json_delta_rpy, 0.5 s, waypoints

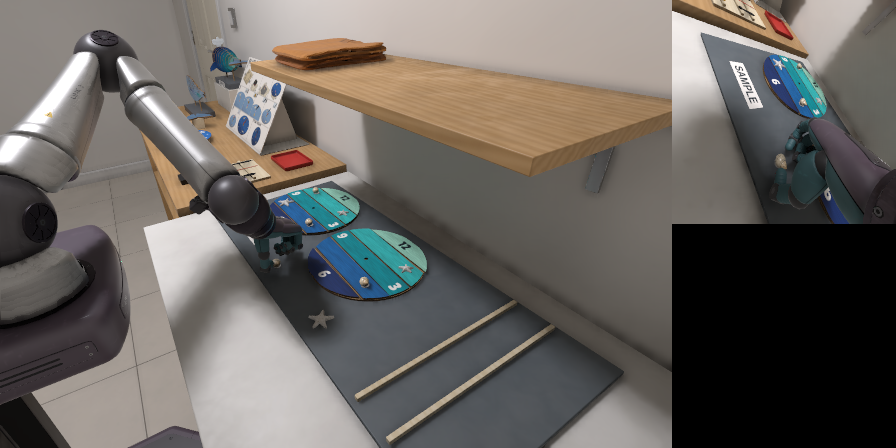R 421 79 18, 0 0 -100, 78 62 0, 17, tips 17 24 106, 17 69 107, 6 43 74, -10 40 66, -21 39 60. Base. Camera 224 -547 492, 41 75 -52, 86 -50 -4

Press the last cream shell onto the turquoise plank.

{"arm": {"position": {"x": 0.1, "y": 0.1, "z": -12.4}, "grip": 0.14, "thumb": {"thumb_x": 0.0, "thumb_y": 2.1, "thumb_z": 0.0}, "index": {"index_x": 0.0, "index_y": -2.0, "index_z": 0.0}, "middle": {"middle_x": 0.0, "middle_y": 0.0, "middle_z": -1.2}, "ring": {"ring_x": 0.0, "ring_y": 0.0, "ring_z": -1.1}, "little": {"little_x": 0.3, "little_y": 0.7, "little_z": -0.3}}}
